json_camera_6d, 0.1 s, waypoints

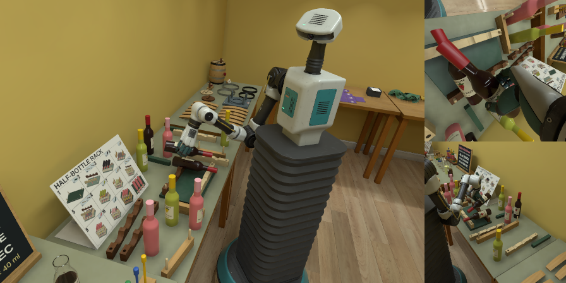R -144 39 1415, -48 52 70, -4 79 -61, 51, tips 16 15 124, 21 80 125, 4 81 125, -13 80 121, -27 75 109. Base. Camera 902, 7 -87 -48
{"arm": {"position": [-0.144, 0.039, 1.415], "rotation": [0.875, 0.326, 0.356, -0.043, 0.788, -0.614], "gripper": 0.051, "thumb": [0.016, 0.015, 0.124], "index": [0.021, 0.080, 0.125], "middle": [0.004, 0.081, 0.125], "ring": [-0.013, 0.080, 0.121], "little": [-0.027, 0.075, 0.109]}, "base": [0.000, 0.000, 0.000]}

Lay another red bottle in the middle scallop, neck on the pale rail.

{"arm": {"position": [-0.134, 0.085, 1.397], "rotation": [0.904, 0.392, 0.173, -0.133, 0.641, -0.756], "gripper": 0.036, "thumb": [0.015, 0.048, 0.115], "index": [0.020, 0.059, 0.121], "middle": [0.004, 0.068, 0.122], "ring": [-0.012, 0.075, 0.121], "little": [-0.027, 0.075, 0.109]}, "base": [0.000, 0.000, 0.000]}
